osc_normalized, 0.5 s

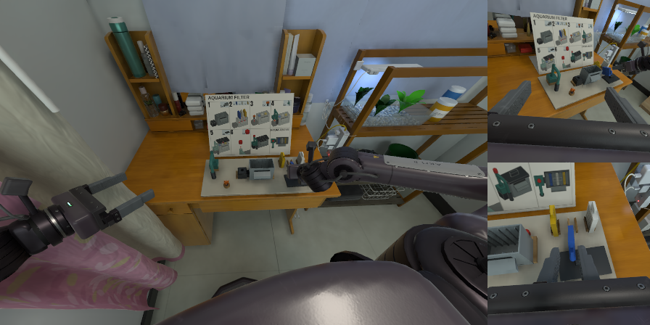R 454 -367 116, 67 -29 -68, -34 -94 6, 26. L 421 151 290, 58 -76 -30, -76 -63 14, 110. Base. Camera 127 -27 619, 63 -22 -74, -33 -94 0

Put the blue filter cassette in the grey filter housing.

[-0.056, -0.013, -0.077, -0.042, -0.089, -0.022, 0.52, 0.000, 0.000, 0.000, 0.000, 0.000, 0.000, -1.00, 0.000, 0.000, 0.000]
